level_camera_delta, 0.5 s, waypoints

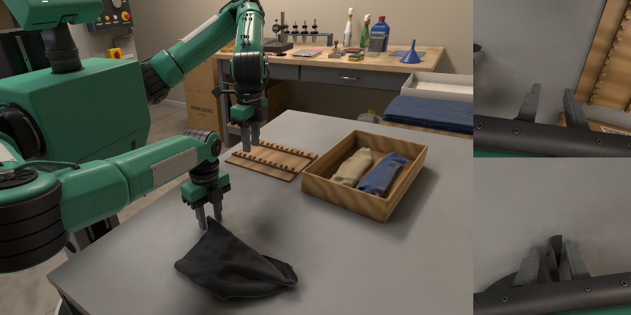R -97 499 601, 0 100 -1, 75 0 66, 37. L 17 373 757, 0 100 -1, 57 1 82, 33. Base. Camera 514, -3 48 88, 100 6 0

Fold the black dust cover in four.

R500506500 L500500500 B500500500
